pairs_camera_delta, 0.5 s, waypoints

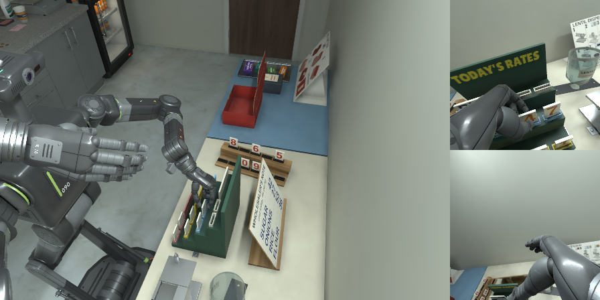R -194 -15 558, 40 -6 91, 88 31 -37, 96, tips 15 -12 123, 21 106 124, 4 106 125, -13 107 122, -28 104 102. L -73 194 1124, -1 93 36, -98 -7 16, 8, tips 15 -30 124, 15 -62 126, 7 -44 69, -10 -41 61, -21 -39 55. Base. Camera 1106, -1 -72 -70

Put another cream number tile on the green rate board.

L: position x=+1 y=-8 z=-7 grip=+1 thumb thumb_x=+0 thumb_y=+0 thumb_z=+0 index index_x=+0 index_y=-1 index_z=+0 middle middle_x=+0 middle_y=+0 middle_z=+4 ring ring_x=+0 ring_y=+0 ring_z=+3 little little_x=+0 little_y=-1 little_z=+4 | base forward=+0 left=+0 turn_left=+0.0
